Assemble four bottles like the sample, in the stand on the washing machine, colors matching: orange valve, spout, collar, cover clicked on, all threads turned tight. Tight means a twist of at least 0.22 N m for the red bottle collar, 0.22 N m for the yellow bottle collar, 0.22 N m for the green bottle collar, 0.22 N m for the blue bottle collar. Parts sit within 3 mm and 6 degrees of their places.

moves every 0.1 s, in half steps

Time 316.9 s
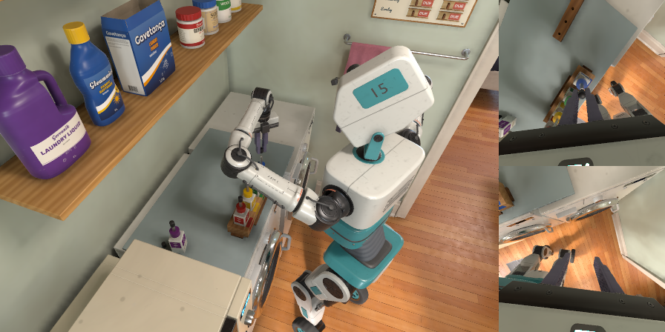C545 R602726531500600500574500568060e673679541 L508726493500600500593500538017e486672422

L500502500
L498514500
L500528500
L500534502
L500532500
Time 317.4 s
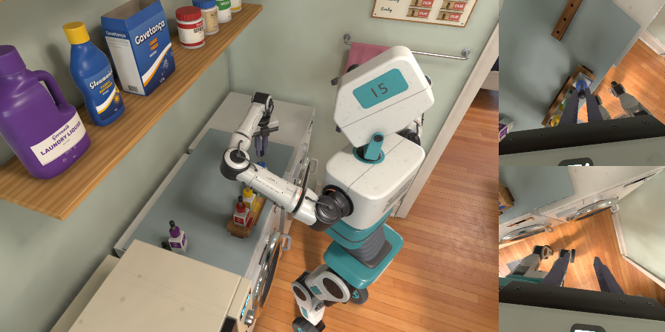C545 R602726531500600500574500568060e673679541 L508731493500600500593500538017e485674422

L500528500
L500522500
L500520500
L500522500
L500528500
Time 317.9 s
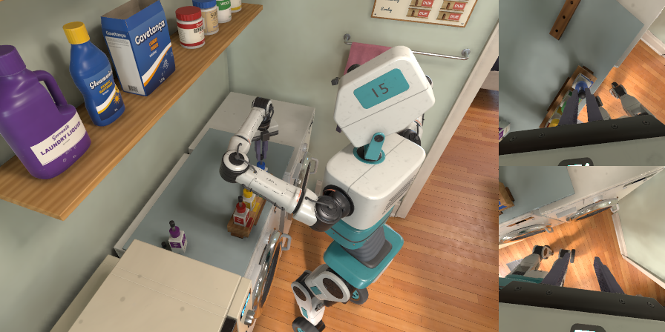C545 R602726531500600500574500568060e673679541 L508736493500600501592500538017e484677421

L500532500e498506500
L500534500
hold
hold
hold
L500520500
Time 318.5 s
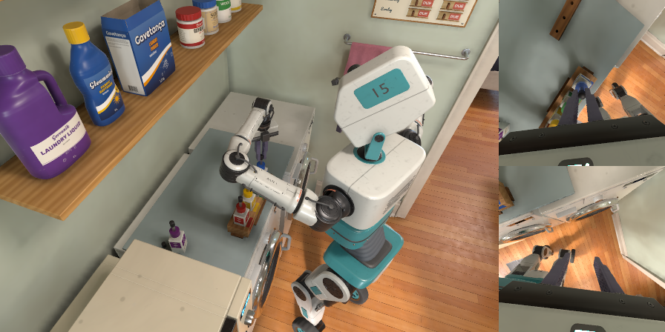C545 R602726531500600500574500568060e673679541 L508737493500600502592500538017e484676421

L500510500
L500502500
L500494498
L500492498
L502494500
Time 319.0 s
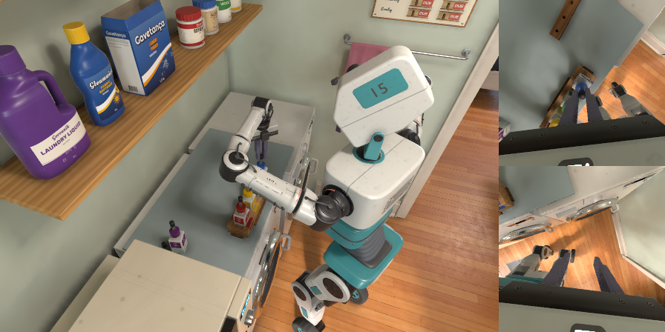C545 R602726531500600500574500568060e673679541 L507736493500600501592499538017e484676421

hold
hold
L500504500
L500508500498500500513
hold
